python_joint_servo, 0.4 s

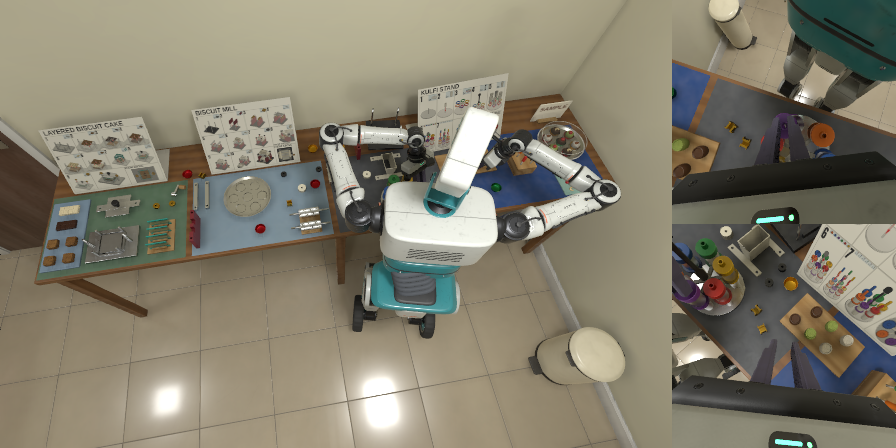R joints 106 69 -98 124 -82 70 2, 425 -214 965, 23 30 -93, 79 -61 0, 26. L joints 98 26 -94 113 -66 73 -55, 304 -3 939, -28 -25 -93, -67 74 0, 13. Torso joints 333. Base. Camera -494 247 2175, 45 6 -89, 10 -100 -2
right.servo_j([1.842, 1.204, -1.710, 2.156, -1.436, 1.226, 0.035])
right.gripper.move(0.026)
left.servo_j([1.705, 0.458, -1.641, 1.967, -1.154, 1.283, -0.956])
left.gripper.move(0.013)
torso.move(0.333)
base.move(0.000, 0.000, 0.000)

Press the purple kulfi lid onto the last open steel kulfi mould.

left.servo_j([1.678, 0.508, -1.666, 2.038, -1.197, 1.254, -0.943])
left.gripper.move(0.000)
